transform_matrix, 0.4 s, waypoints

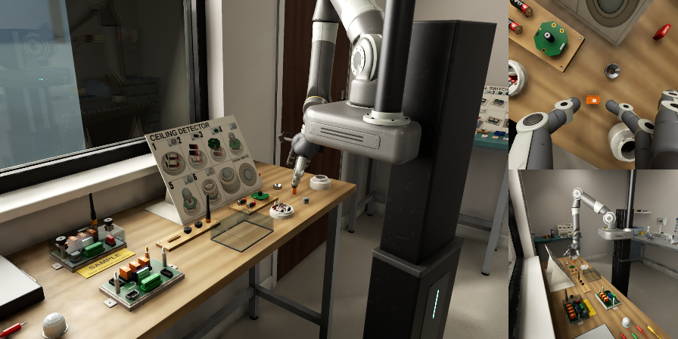R 438 -131 62, 19 12 -97, 67 -74 4, 44, tips 0 -35 176, 30 119 162, 0 33 178, -30 123 159. Base. Camera -462 858 550, 71 -62 -32, -66 -75 1
matrix: 0.713 0.674 0.194 0.438 0.664 -0.738 0.121 -0.131 0.225 0.043 -0.973 0.062; gripper: 0.044; thumb: 0.000 -0.035 0.176; index: 0.030 0.119 0.162; middle: 0.000 0.033 0.178; ring: -0.030 0.123 0.159
base: 0.000 0.000 0.000

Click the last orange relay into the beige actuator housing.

matrix: 0.725 0.660 0.195 0.440 0.651 -0.750 0.118 -0.131 0.224 0.042 -0.974 0.035; gripper: 0.033; thumb: 0.000 -0.031 0.176; index: 0.030 0.124 0.158; middle: 0.000 0.029 0.179; ring: -0.030 0.125 0.157
